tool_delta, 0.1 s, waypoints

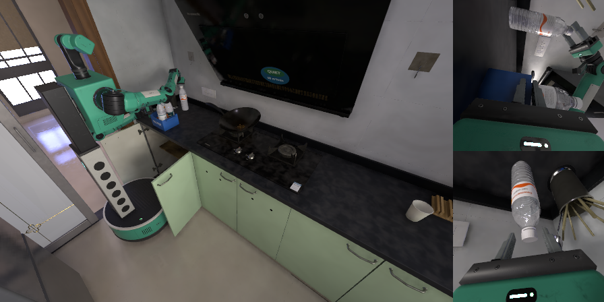R -456 646 1817, 5 79 62, -100 0 8, 58. L -640 789 1616, 97 0 23, 0 -100 0, 14. Base. Camera 1687, -2 63 78, 100 3 0

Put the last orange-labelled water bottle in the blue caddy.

R498500497500500500442 L500497500500501500486 B500500500
